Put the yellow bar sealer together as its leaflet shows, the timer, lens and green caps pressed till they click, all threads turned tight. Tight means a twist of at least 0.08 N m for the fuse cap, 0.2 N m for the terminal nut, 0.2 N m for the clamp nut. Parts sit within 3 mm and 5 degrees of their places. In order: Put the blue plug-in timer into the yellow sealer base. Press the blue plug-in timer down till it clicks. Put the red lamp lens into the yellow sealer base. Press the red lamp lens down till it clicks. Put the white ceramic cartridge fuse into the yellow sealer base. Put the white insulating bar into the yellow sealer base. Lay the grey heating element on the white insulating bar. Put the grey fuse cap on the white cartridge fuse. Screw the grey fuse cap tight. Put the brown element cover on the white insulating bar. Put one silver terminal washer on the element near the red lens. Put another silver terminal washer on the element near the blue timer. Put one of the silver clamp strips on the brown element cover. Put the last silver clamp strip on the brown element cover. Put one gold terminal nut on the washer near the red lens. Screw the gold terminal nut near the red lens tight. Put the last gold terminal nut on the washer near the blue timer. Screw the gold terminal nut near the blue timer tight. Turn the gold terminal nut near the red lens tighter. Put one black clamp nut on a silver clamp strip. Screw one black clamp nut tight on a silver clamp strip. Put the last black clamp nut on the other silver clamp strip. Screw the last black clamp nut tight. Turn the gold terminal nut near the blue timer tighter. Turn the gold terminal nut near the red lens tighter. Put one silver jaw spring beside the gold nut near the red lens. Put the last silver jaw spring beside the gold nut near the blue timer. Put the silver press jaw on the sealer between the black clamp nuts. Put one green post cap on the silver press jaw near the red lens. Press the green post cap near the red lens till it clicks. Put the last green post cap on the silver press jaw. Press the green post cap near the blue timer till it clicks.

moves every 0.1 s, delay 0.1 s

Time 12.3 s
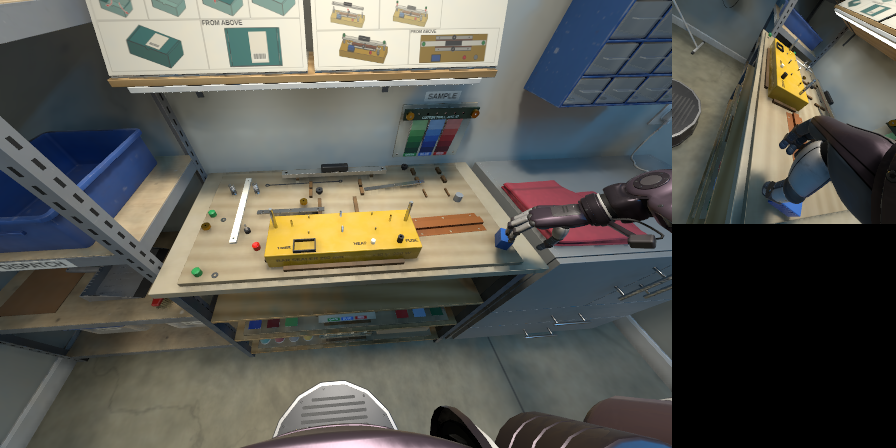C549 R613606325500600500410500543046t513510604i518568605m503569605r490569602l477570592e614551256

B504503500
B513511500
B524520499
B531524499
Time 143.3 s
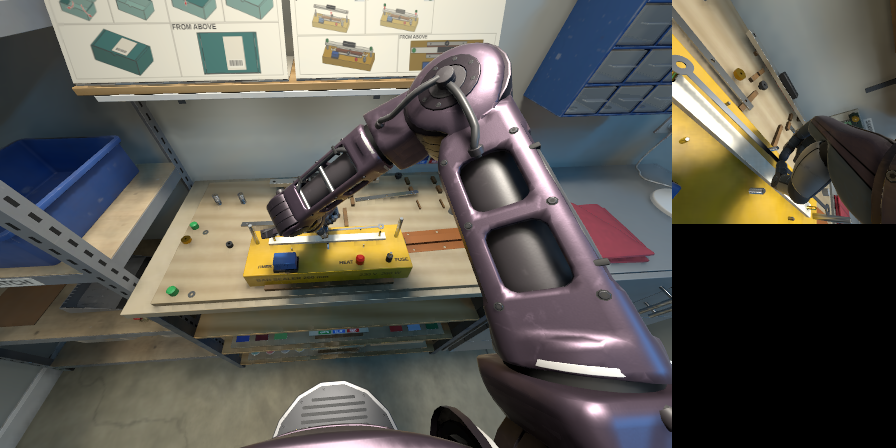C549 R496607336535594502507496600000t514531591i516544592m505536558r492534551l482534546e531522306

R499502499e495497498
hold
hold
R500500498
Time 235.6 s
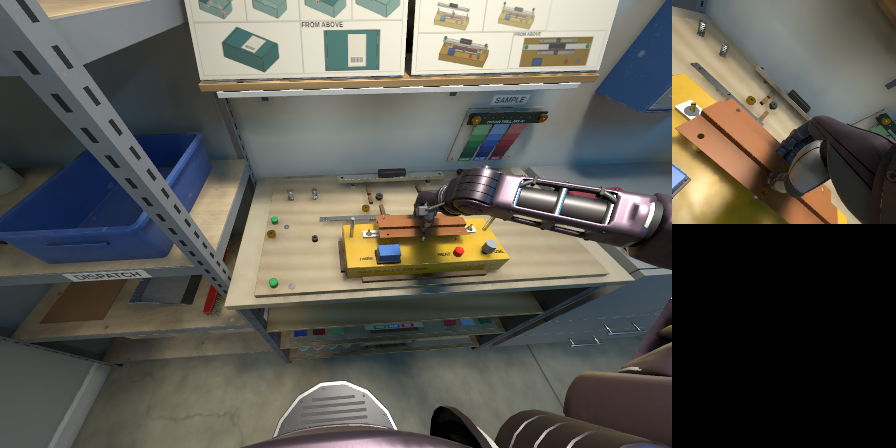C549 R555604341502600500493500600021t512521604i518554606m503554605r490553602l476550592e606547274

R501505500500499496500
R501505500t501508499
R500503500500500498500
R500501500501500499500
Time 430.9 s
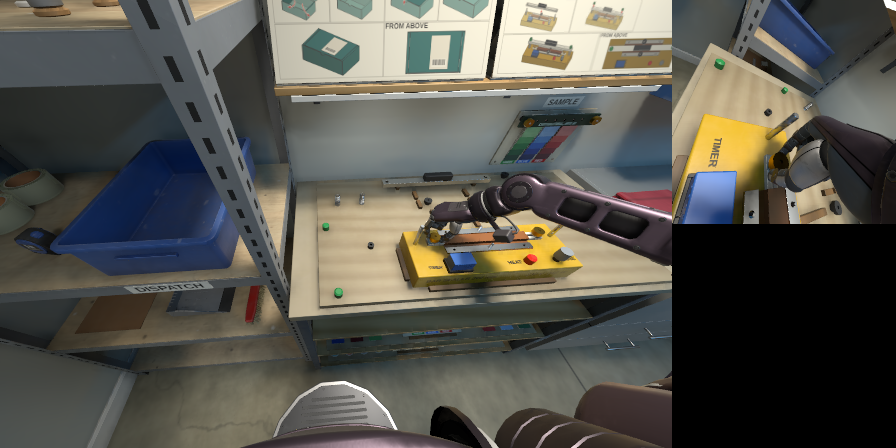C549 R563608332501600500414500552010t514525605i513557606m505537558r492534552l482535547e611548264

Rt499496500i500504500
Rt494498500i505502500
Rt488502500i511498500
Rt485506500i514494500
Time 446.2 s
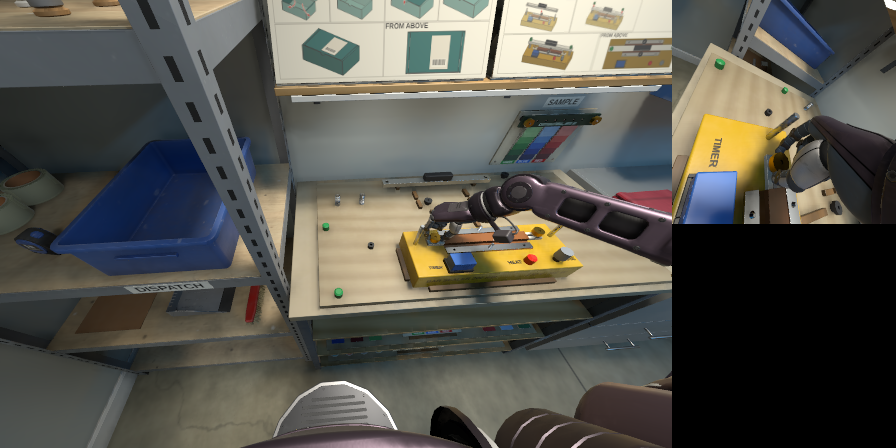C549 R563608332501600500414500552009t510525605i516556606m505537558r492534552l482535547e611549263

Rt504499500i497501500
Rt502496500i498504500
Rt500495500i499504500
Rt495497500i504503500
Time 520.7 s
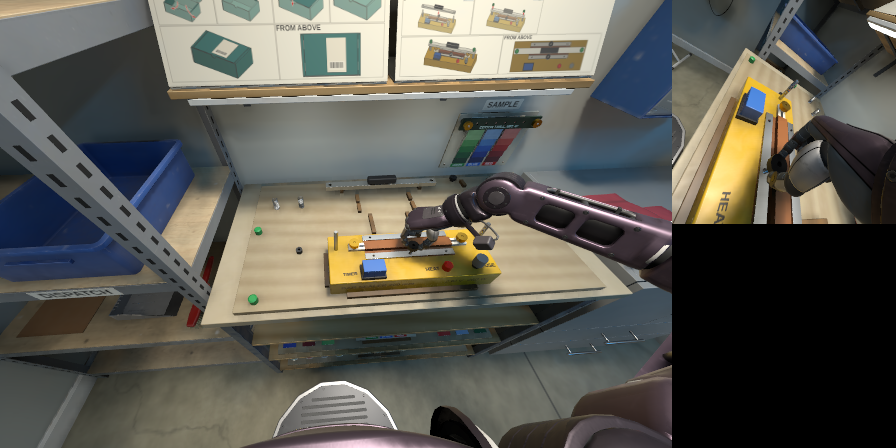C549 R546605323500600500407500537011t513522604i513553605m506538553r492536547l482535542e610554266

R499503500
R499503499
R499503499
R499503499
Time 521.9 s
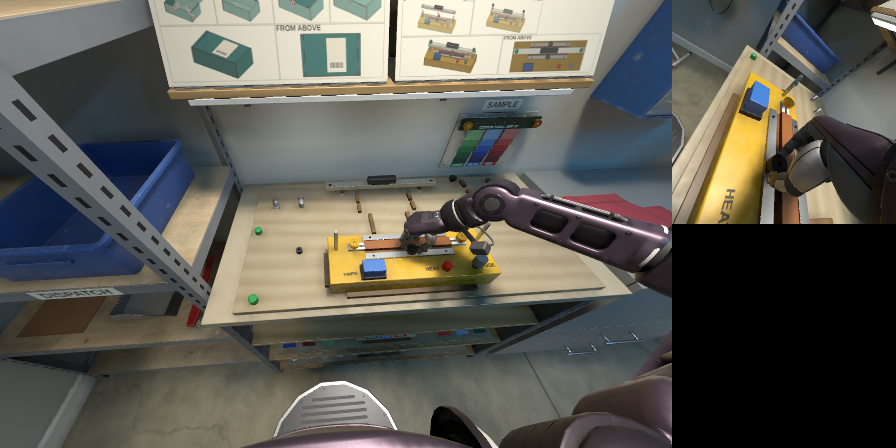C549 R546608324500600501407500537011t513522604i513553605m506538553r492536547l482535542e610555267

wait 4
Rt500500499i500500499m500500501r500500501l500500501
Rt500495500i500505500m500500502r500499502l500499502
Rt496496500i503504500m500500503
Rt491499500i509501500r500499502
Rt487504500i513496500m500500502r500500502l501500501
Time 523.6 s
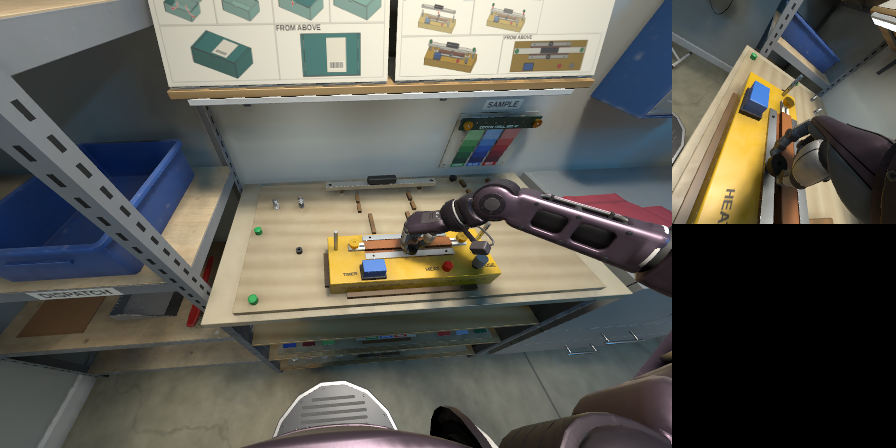C549 R546608324500600501407500537005t502526605i524549606m506538558r492535551l482534546e610555266

Rt510508498i494491496m500500501r500500501
Rt511509497i493491496
Rt511510497
Rt511511497i495489496
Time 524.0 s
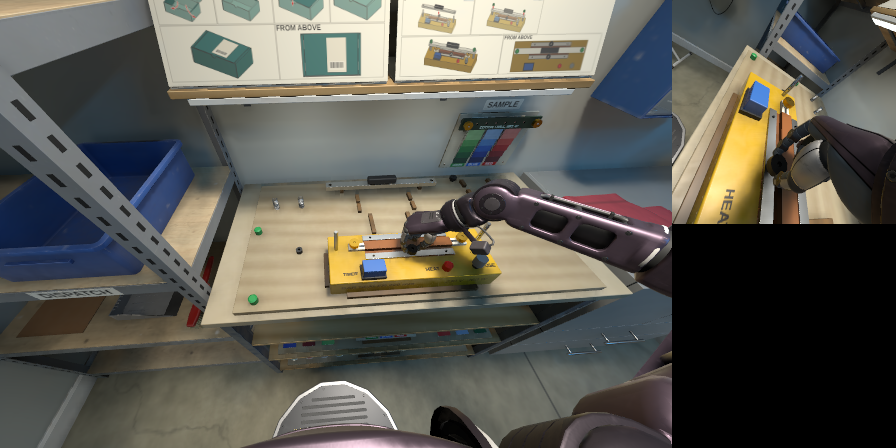C549 R546608324500600500407500537009t506523605i518552606m506538559r492535552l482534546e610555266

hold
Rt505500500i497500500
Rt503498499i499503500
Rt502496499i499505499
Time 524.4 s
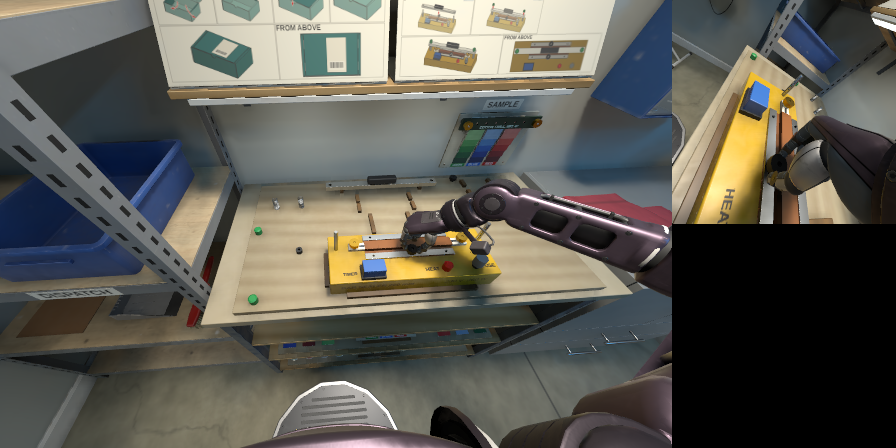C549 R546608324500600501407500537013t513521605i513554606m506538559r492535552l482534546e610555266

Rt500497499i501503499
Rt493498500i506502500
Rt487502500i512498500
Rt485506500i514494500
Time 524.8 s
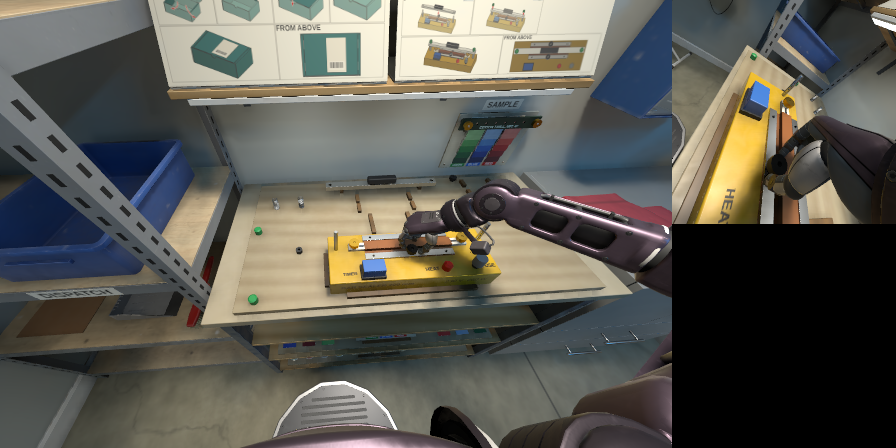C549 R546608324500600501407500537018t511518604i516558605m506538559r492535552l482534546e610555266

Rt490508500i509493500
Rt498509500i501491499
Rt506511500i495489498
Rt509512499i493487497
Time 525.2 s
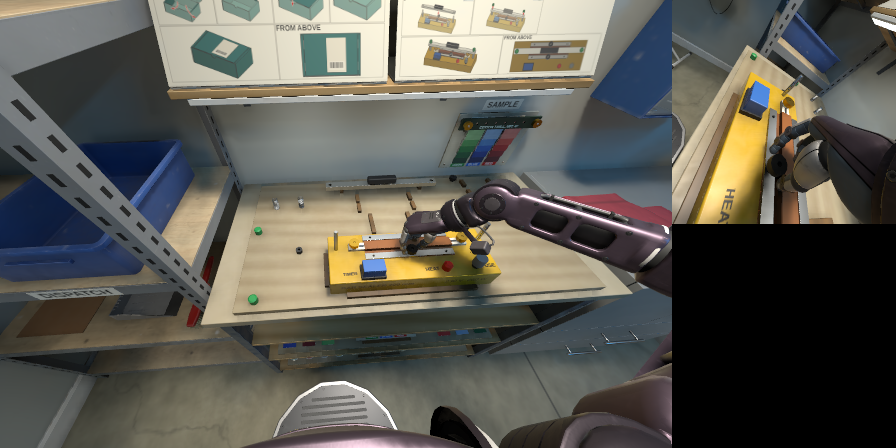C549 R546608324500600501407500537005t499526604i526549605m506538559r492535552l482534546e610555266

Rt510507499i494491497
Rt510507499
Rt510507499i494492496
Rt511508498i494491496
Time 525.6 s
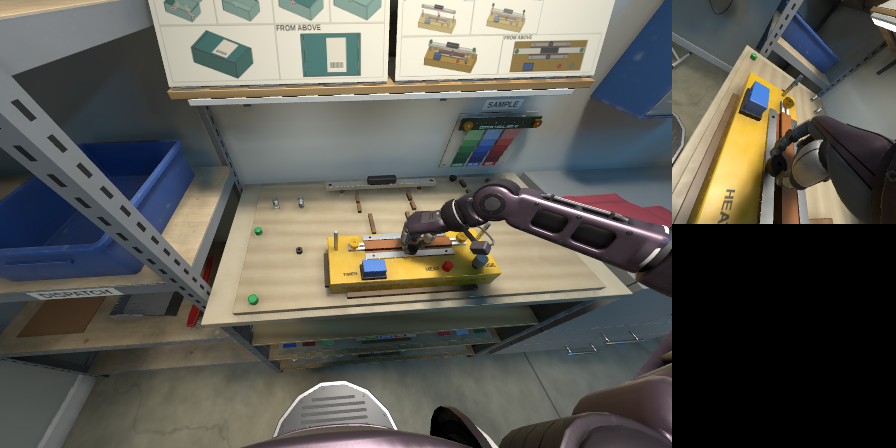C549 R546608324500600501407500537005t502526605i523549606m506538559r492535552l482534546e610555266

Rt511508498i494491496
Rt511509497i494490496
Rt511511497
Rt510512496i496489496
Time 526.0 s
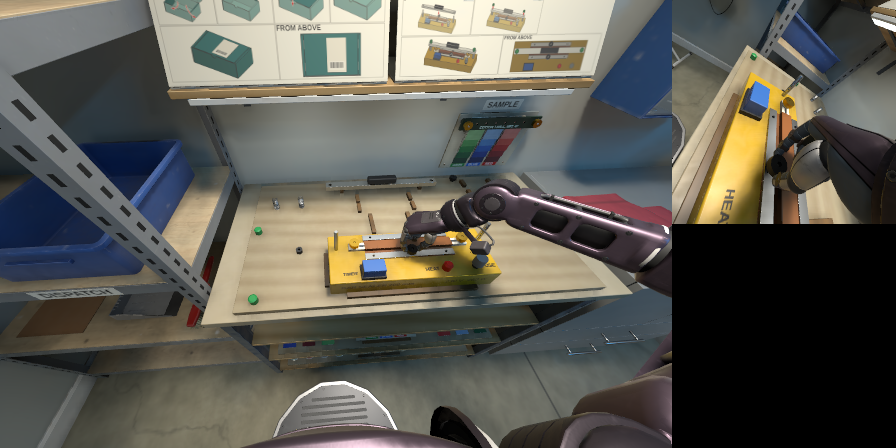C549 R546608324500600501407500537010t507522605i517552606m506538559r492535552l482534546e610555266

Rt509513496
Rt504499500i498501500
Rt502496500i499504500
Ri500504500
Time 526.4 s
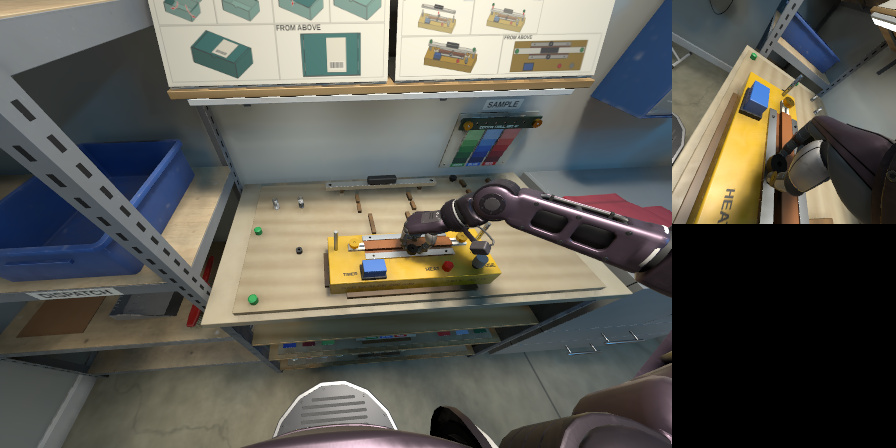C549 R546608324500600501407500537013t514521605i513554606m506538559r492535552l482534546e610555266

Rt496497500i504503500
Rt490501500i510500500
Rt485505500i513496500
Rt487507500i512494500
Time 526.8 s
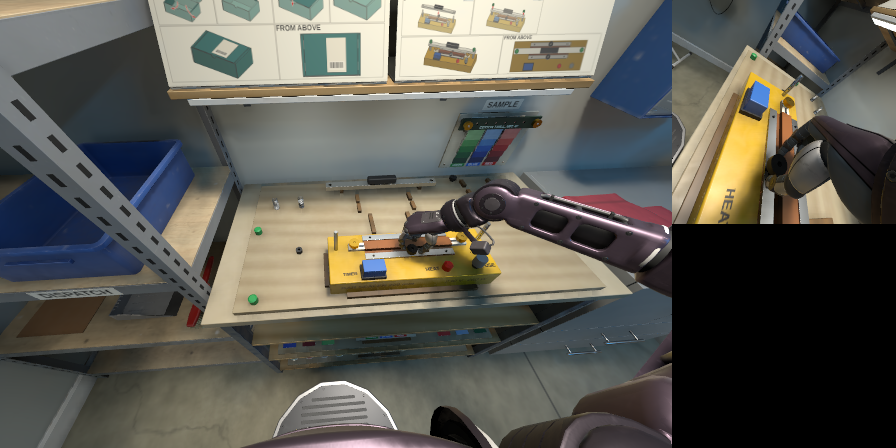C549 R546608324500600501407500537017t508518605i519557606m506538559r492535552l482534546e610555266

Rt495508499i505492499
Rt504511499i498489498
Rt509513498i493487496
Rt510508500i493490497
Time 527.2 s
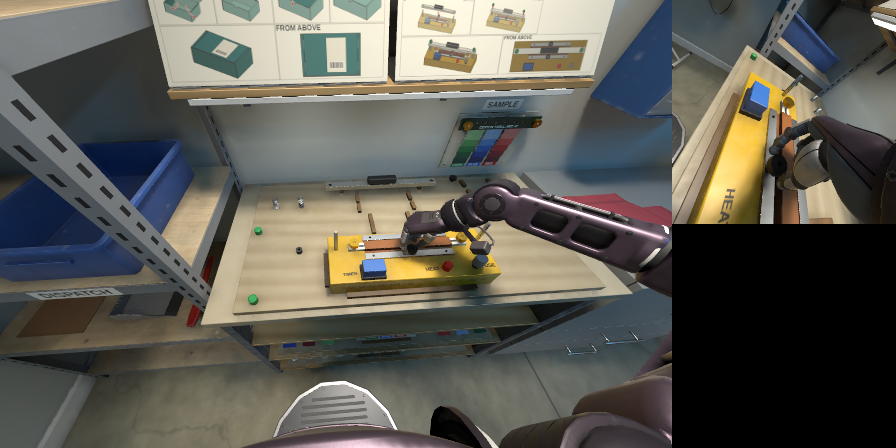C549 R546608324500600501407500537004t500527604i526549605m506538559r492535552l482534546e610555266

hold
Rt510507499
Rt511507498i494491496
Ri493491496
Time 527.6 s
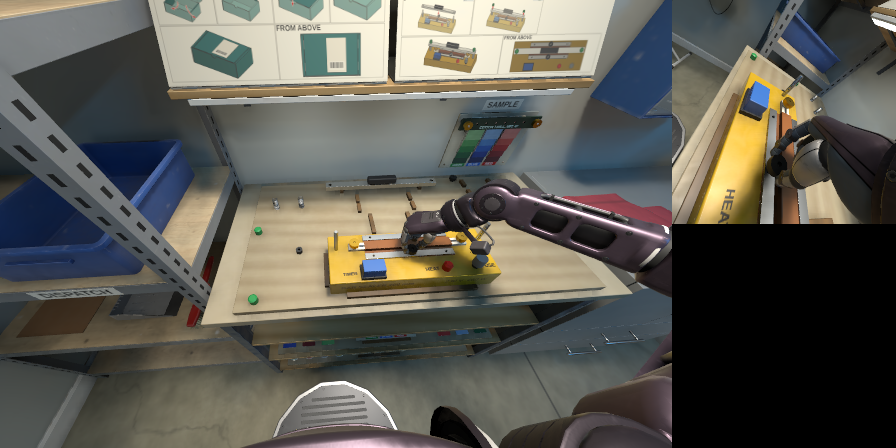C549 R546608324500600501407500537005t502526605i524549606m506538559r492535552l482534546e610555266

Rt512509497
Rt511510497i494490496
R499500500t511512497i496489496
hold
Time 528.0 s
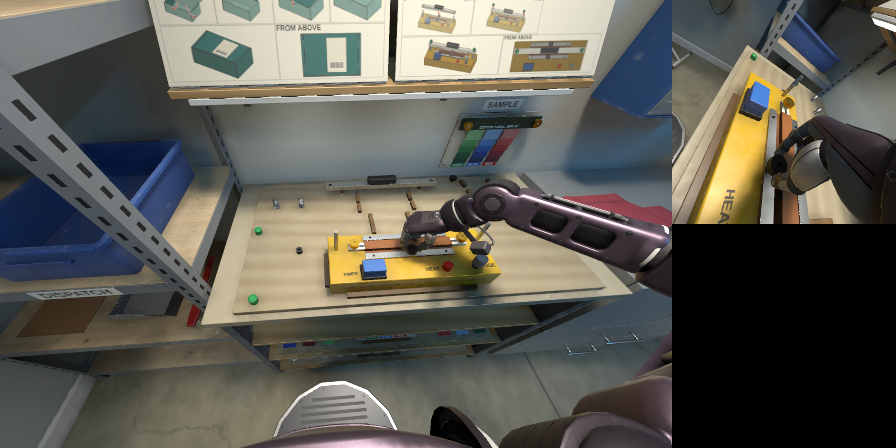C549 R546608324500600501407500537011t509522605i516553606m506538559r492535552l482534546e610555266

Rt505500500i498500500
Rt503498500i498503500
Rt502496499i499505499
Rt498497499i501503499
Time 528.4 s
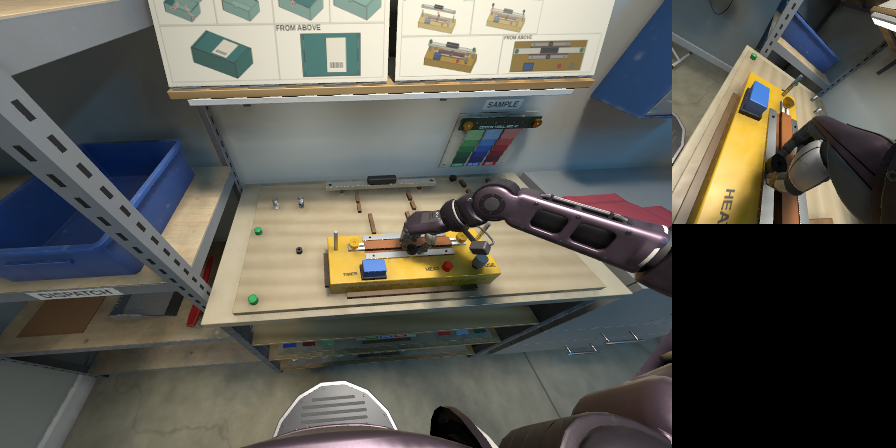C549 R546608324500600501407500537014t514520605i513555606m506538559r492535552l482534546e610555267

Rt492499500i507501500
Rt486503500i512497500
Rt485507500i513494500
Rt491508500i508493500
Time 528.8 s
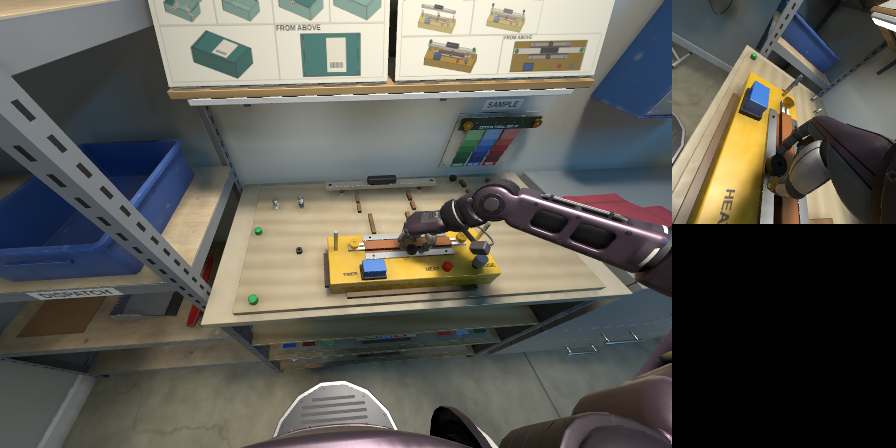C549 R546608324500600501407500537016t504519605i522556606m506538559r492535552l482534546e610555267

Rt500510500i500491499
Rt508512499i494488497
Rt510512498i493488496
Rt510507499i494491497
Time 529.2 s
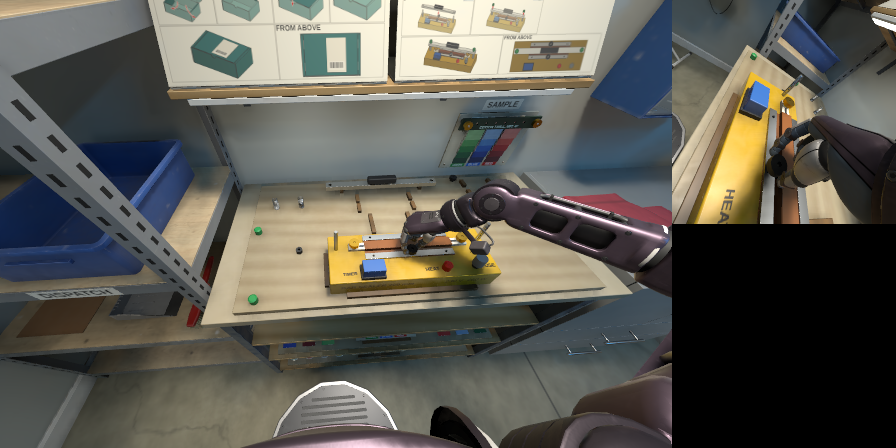C549 R546608324500600501407500537004t500527605i525549605m506538559r492535552l482534546e610555267

Rt510507499
Rt511507499
Rt511508498i494491496
Rt512509497i494491496
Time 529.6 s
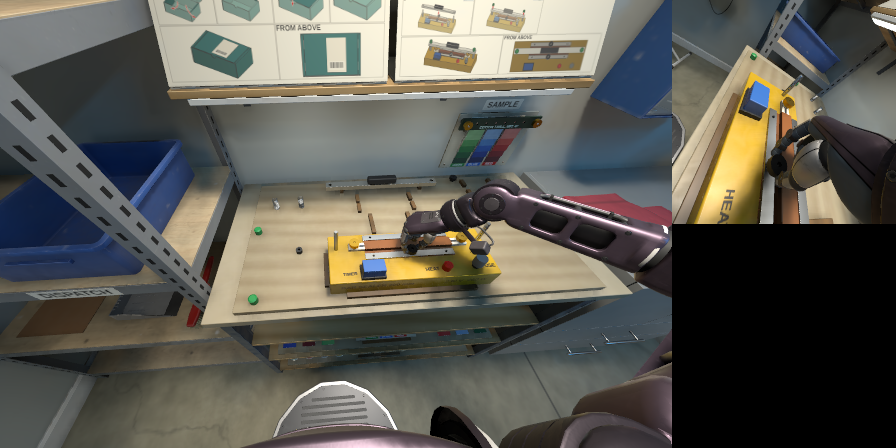C549 R546608324500600501407500537006t503525605i523550606m506538559r492535552l482534546e610555267

Rt512510497i494491496
Rt511511497i495490496
Rt510512496
hold
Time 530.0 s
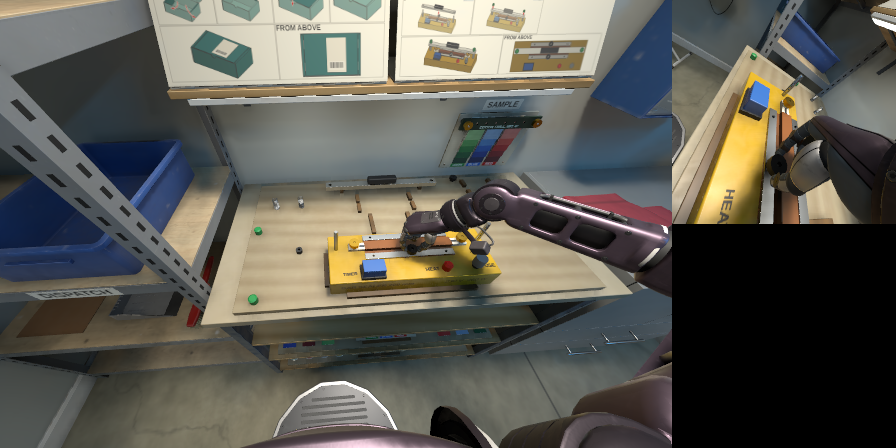C549 R546608324500600500407500537012t510521605i515553606m506538559r492535552l482534546e610555267

Rt504499500i498502500
Rt502496500i498505500
Rt500496500i499505500
Rt495498500i505503500
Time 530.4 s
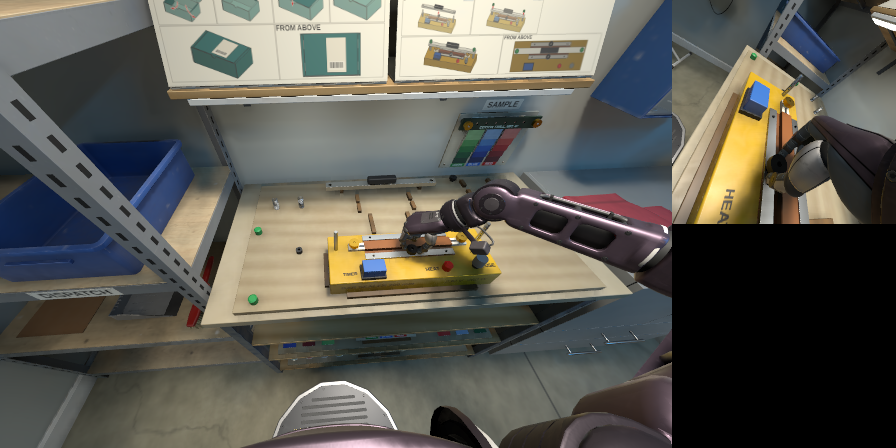C549 R546608324500600501407500537016t514519605i512556606m506538559r492535552l482534546e610555267

Rt488502500i511499500
Rt485506500i514494500
Rt489508500i510493500
Rt497509500i503491499
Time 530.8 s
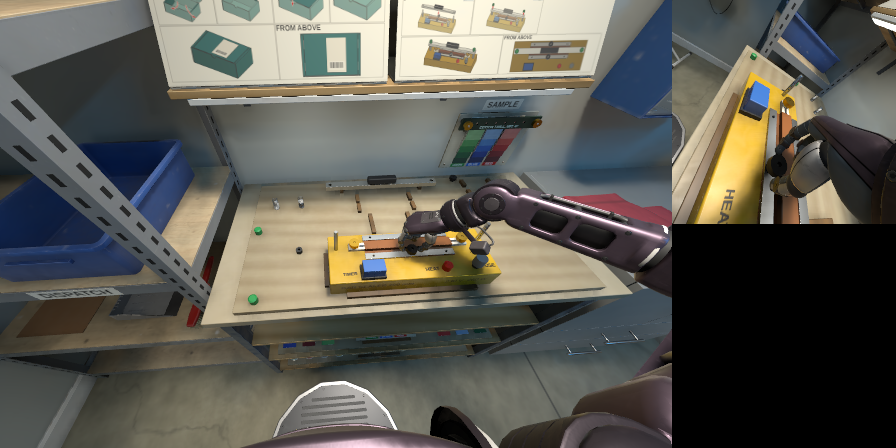C549 R546608324500600501407500537013t501520605i525555606m506538559r492535552l482534546e610555267

Rt505511499i496489497
Rt509512498i493488496
Rt510508499i494491497
Rt510507499
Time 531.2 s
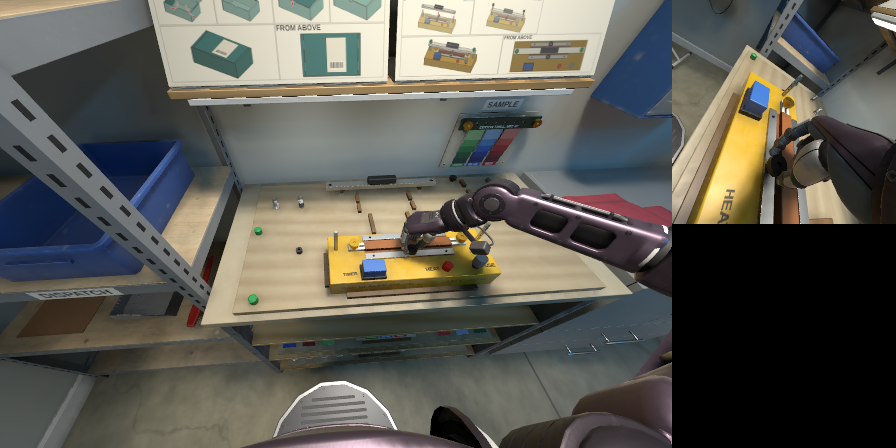C549 R546608324500600501407500537004t501527604i525549605m506538559r492535552l482534546e610555266

Rt510507499i494491497
Rt511508498
Rt511508498i493491496
Rt512510497
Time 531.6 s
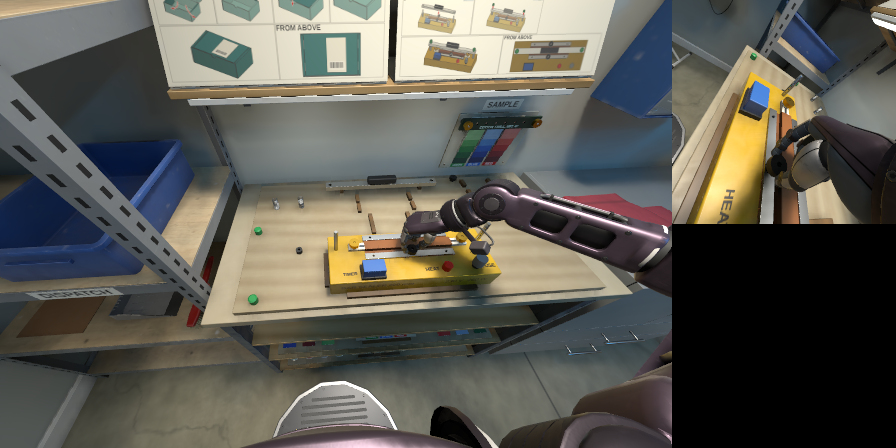C549 R546608324500600501407500537007t504524605i522550606m506538559r492535552l482534546e610555267

Ri494490496
Rt510512496
Rt509513496
Rt505500500i498501500
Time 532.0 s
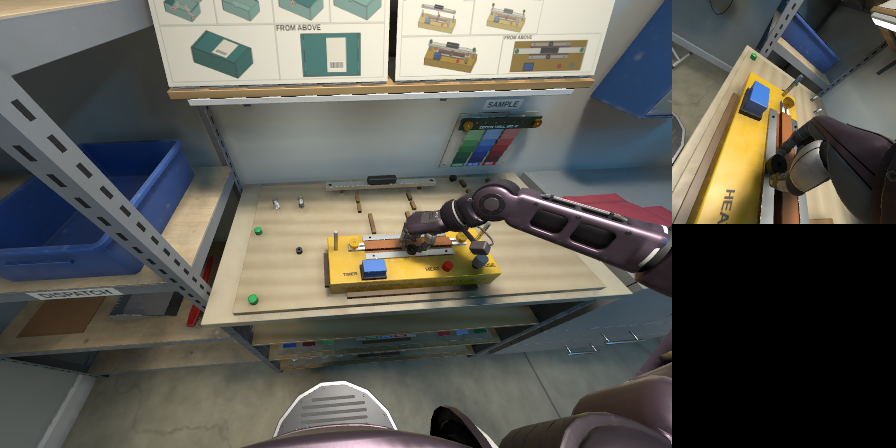C549 R546608324500600501407500537012t510521605i514553606m506538559r492535552l482534546e610555267

Rt504497500i499504500
Rt502497500i499505500
Rt497498499i502503499
Rt490500500i508500500
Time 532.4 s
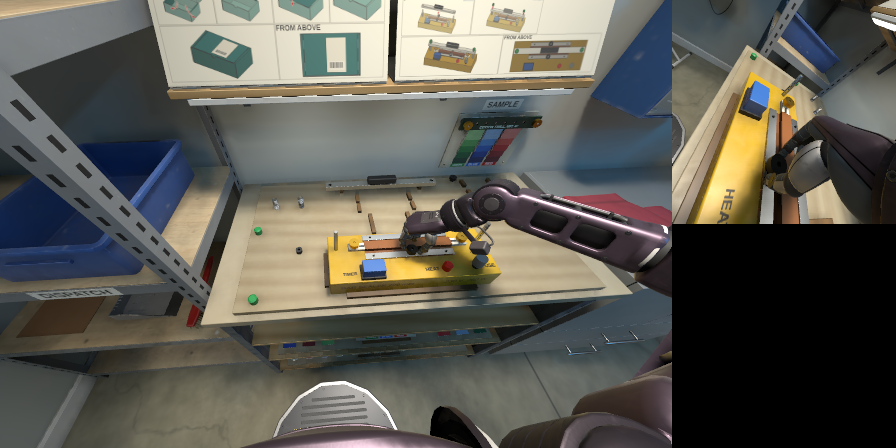C549 R546608324500600501407500537017t514518605i512557606m506538559r492535552l482534546e610555267

Rt485504500i513496500
Rt486507500i513494500
Rt494508499i507492499
Rt503510499i499490498
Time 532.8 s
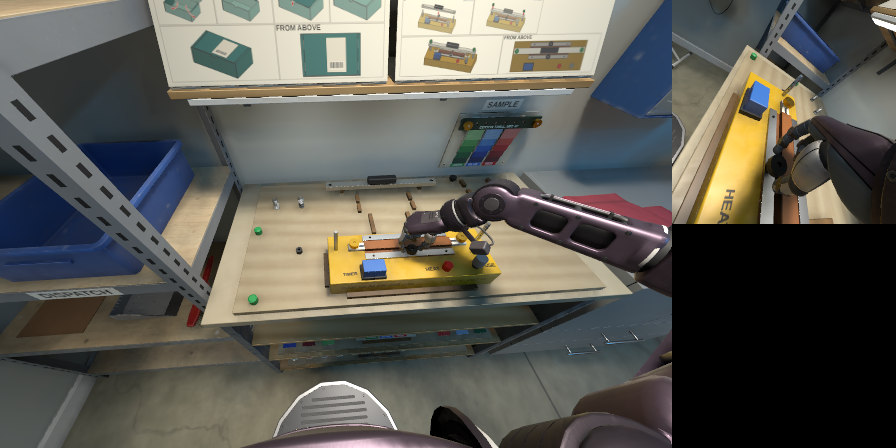C549 R546608324500600501407500537011t499522605i526553606m506538559r492535552l482534546e610555267

Rt509512499i494488497
Rt511508500i493490497
hold
Rt510508499i494491497
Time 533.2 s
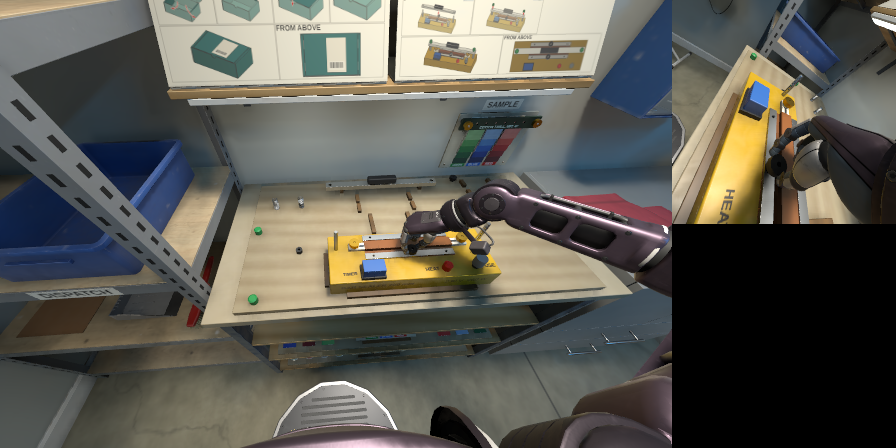C549 R546608324500600501407500537005t502526605i525549605m506538559r492535552l482534546e610555267

Rt510508498i494491496
Rt511509498i494491496
Rt511509497i493491496
Rt512510497i494490496
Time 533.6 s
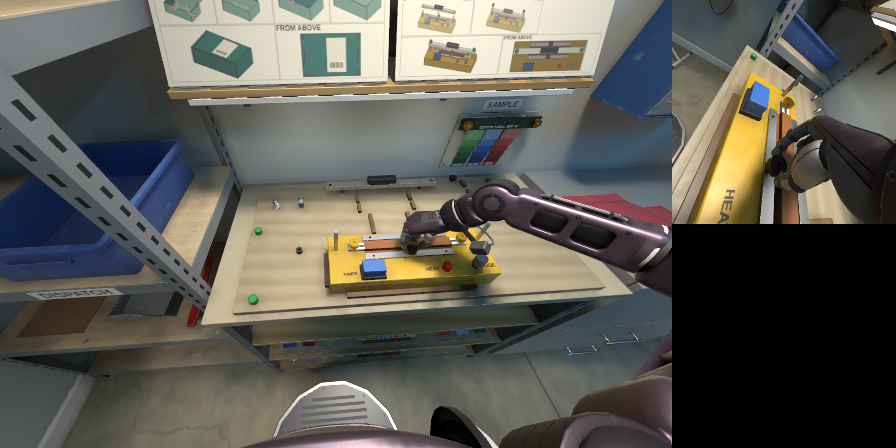C549 R546608324500600501407500537008t504523605i521551606m506538559r492535552l482534546e610555267

Ri495489496
Rt510513496
Rt505501500i497500500
R499500499t504499500i499503500
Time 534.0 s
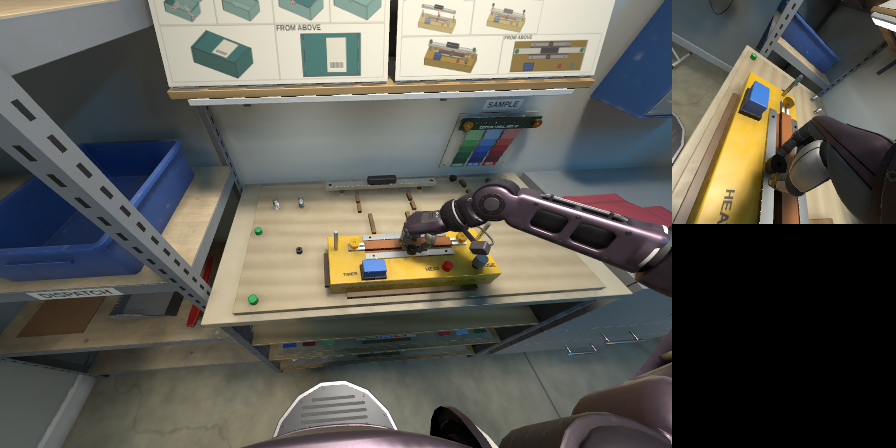C549 R546608324500600501407500537012t512521605i513553606m506538559r492535552l482534546e610555266

Rt503497500i499505500
Rt500497499i500504499
Rt493499500i506501500
Rt487502500i512497500
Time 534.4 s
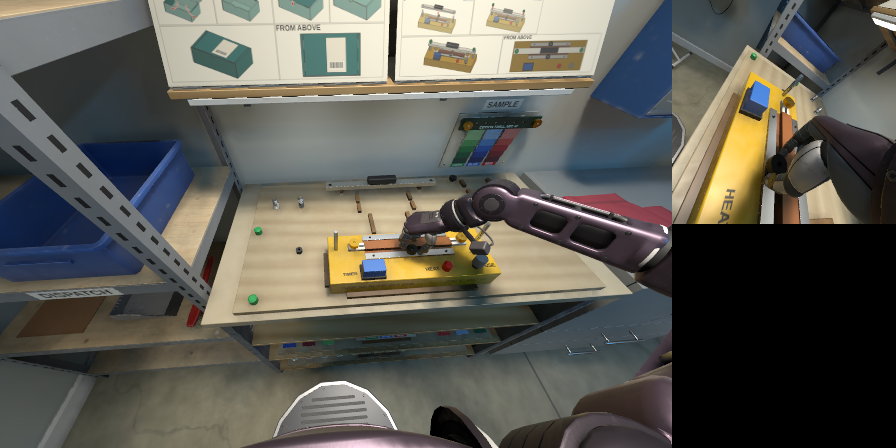C549 R546608324500600501407500537018t514518604i513558605m506538559r492535552l482534546e610555267

Rt485506500i514494500
Rt490508500i509493500
Rt498510500i501491499
Rt506512499i495489497
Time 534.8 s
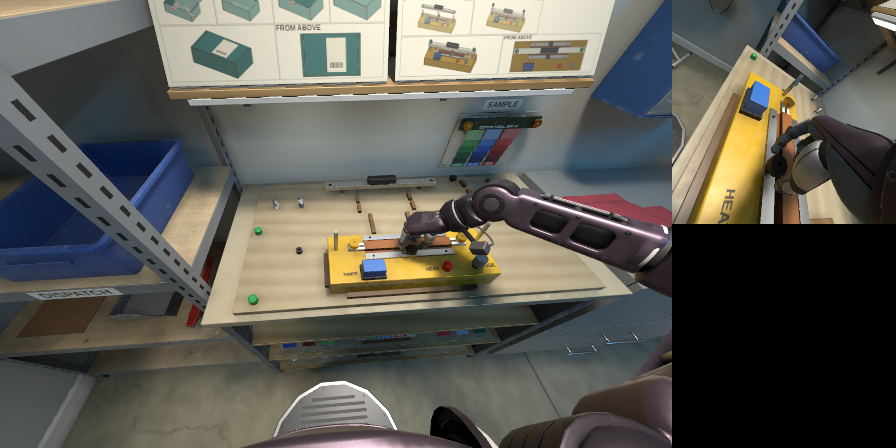C549 R546608324500600501407500537009t498523605i527552606m506538559r492535552l482534546e610555267

Rt510512498i493488496
Rt511507499i494491497
hold
Rt511507499i494491497
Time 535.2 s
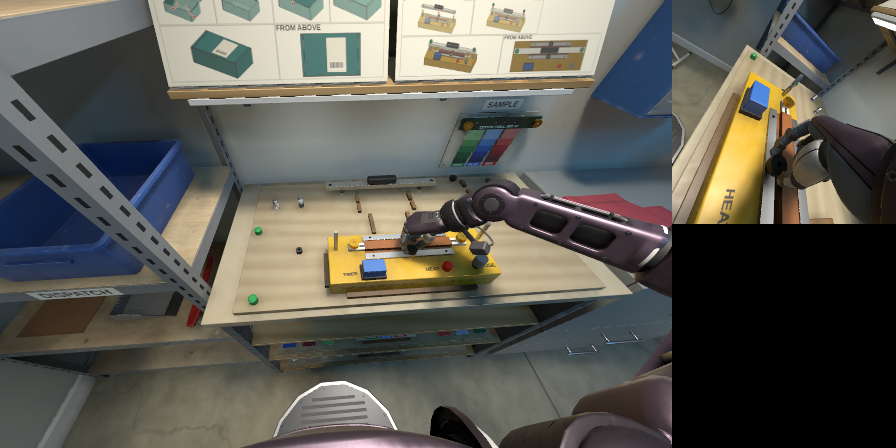C549 R546608324500600501407500537005t501526604i524549606m506538559r492535552l482534546e610555266

Rt511508498i494491496
Rt512509498i494491496
Rt512510497i494490496
Rt512511497i495489496
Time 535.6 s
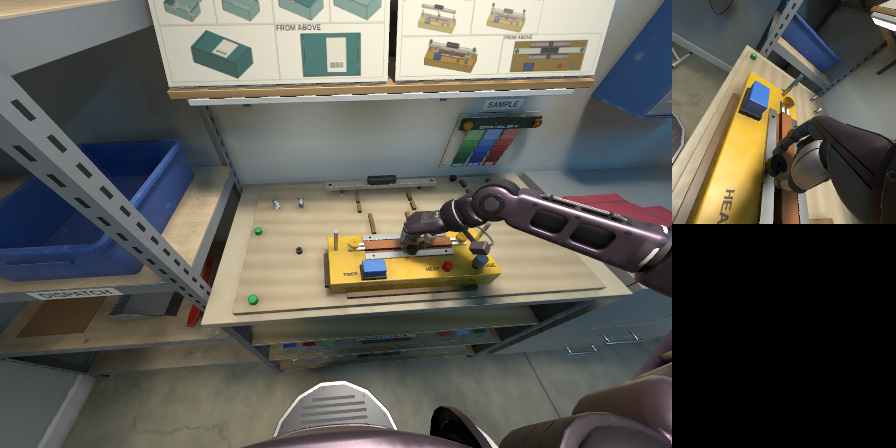C549 R546608324500600501407500537009t505523605i520552606m506538559r492535552l482534546e610555266

Ri496489496
Rt509513496
Rt505499500i498501500
Rt504496500i499504500
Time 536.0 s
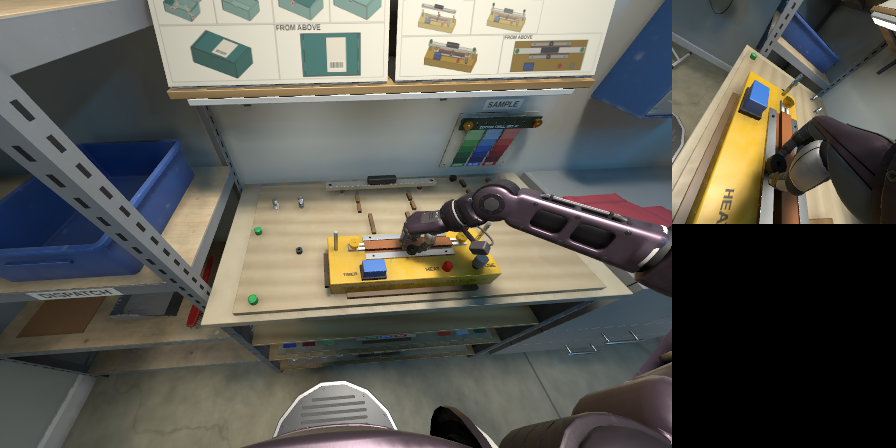C549 R546609324500600501407500537012t511522605i513553606m506538559r492535552l482534546e610555266

Rt502496500i499504500
Rt497497500i504503500
Rt490501500i510500500
Rt486505500i514495500
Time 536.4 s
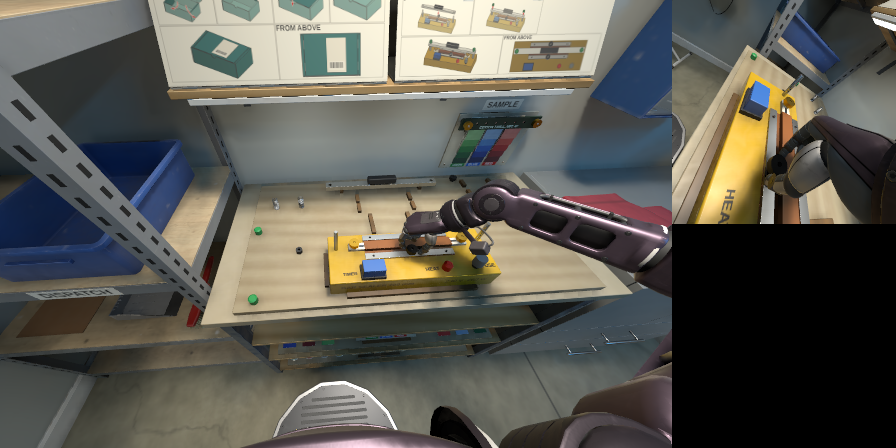C549 R546608324500600501407500537018t512517605i514558606m506538559r492535552l482534546e610555267

Rt487507500i512494500
Rt495509499i505492499
Rt503511499i497490498
Rt509513498i493487496
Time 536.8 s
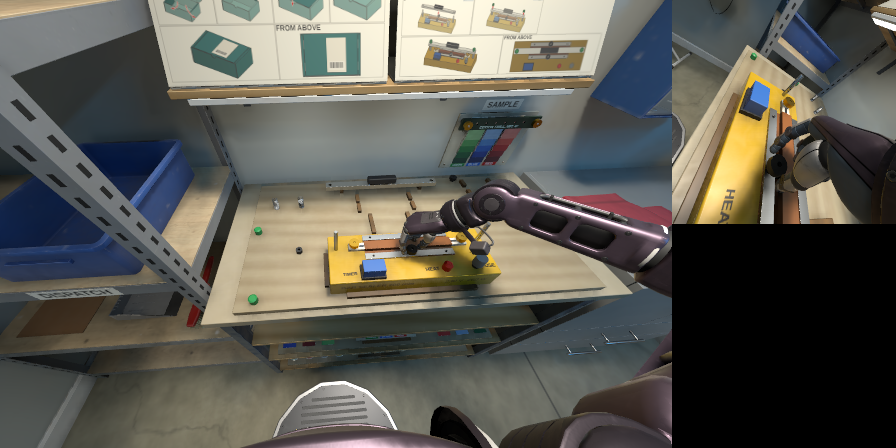C549 R546608324500600501407500537007t499525605i527550606m506538559r492535552l482534546e610555267

Rt510508500i493490497
Rt510507500
Rt511507499i494491497
Rt511508498i494491496
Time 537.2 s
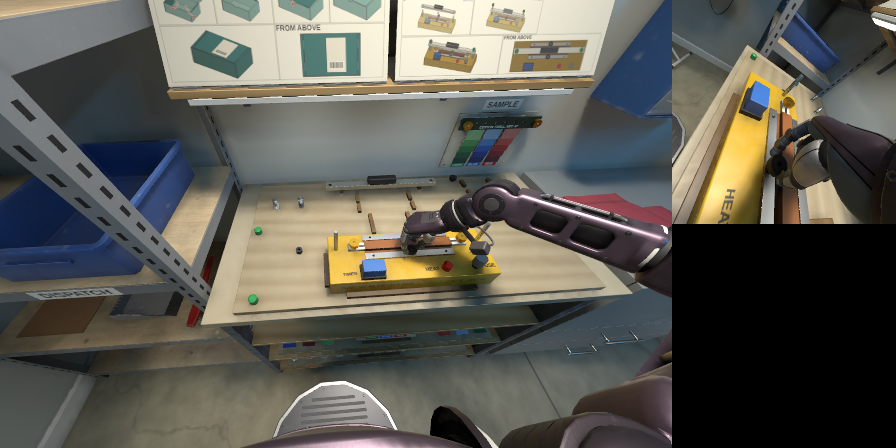C549 R546608324500600501407500537005t502526605i524549606m506538559r492535552l482534546e610555267

Rt511509497
Rt511509497i494491496
Rt510511497i494490496
Rt510512497
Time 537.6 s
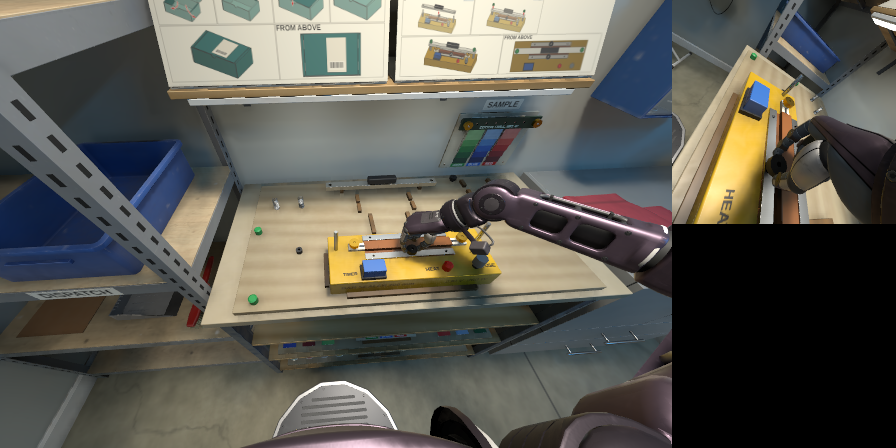C549 R546608324500600501407500537010t507523605i519552606m506538559r492535552l482534546e610555266

hold
Rt504500500i497501500
Rt503497499i498503500
Rt502496499i498505500
